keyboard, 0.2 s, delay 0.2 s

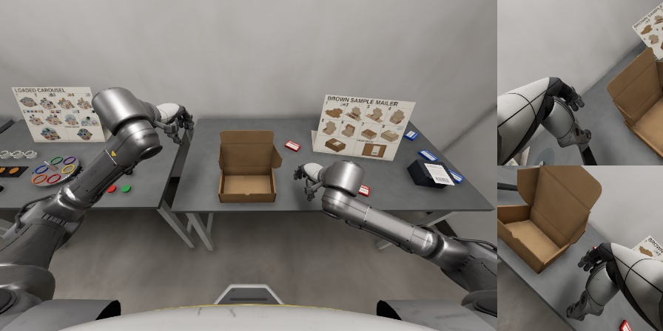R 208 569 368, 0 100 0, -20 0 98, 82, tips 11 2 134, 25 100 136, 7 100 135, -11 101 131. L -212 384 458, 5 98 20, -21 21 -96, 48, tips 13 -19 134, 25 -83 135, 7 -83 135, -11 -84 131. Base. Head 0 50. Camera 722, 0 77 64, 100 0 0

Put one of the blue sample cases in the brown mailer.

R> a1 L> a1 B 1 -16 0.6
